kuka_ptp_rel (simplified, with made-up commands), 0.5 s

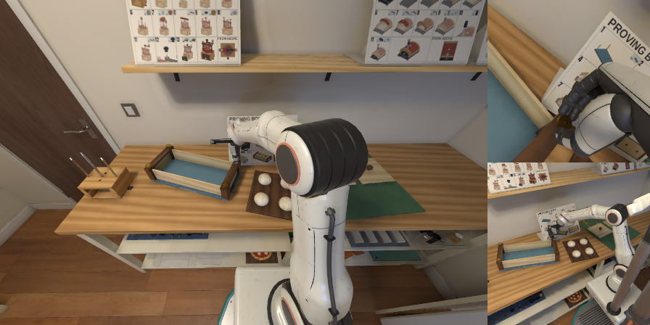R joints -19 19 103 -31 28 28, 683 198 1010, 0 0 -100, 100 5 0, 21, tips 22 44 176, 34 86 178, 9 87 178, -14 57 92, -30 56 83. Torso joints 544. Base. Head 0 44. Camera 24 157 1615, 72 0 -70, 0 -100 0

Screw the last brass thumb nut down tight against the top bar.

PTP_REL {A1 -5.20, A2 2.53, A3 -3.76, A4 -21.96, A5 16.49, A6 32.00}
GRIP(5.4)
SET_thumb({thumb_x 0.0, thumb_y 0.8, thumb_z -0.1})
SET_index({index_x -0.5, index_y -1.6, index_z -0.3})
SET_ring({ring_x 0.1, ring_y 1.0, ring_z -6.1})
SET_little({little_x 0.1, little_y 1.5, little_z -5.1})
